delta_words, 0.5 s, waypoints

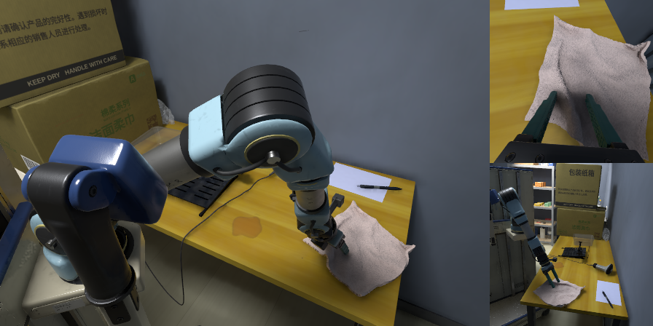R 232 676 561, 40 84 37, 68 -1 -73, 54. Camera 695, -2 57 82, 100 3 0

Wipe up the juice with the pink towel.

R down 1 near 1 tipaway 0 open 13
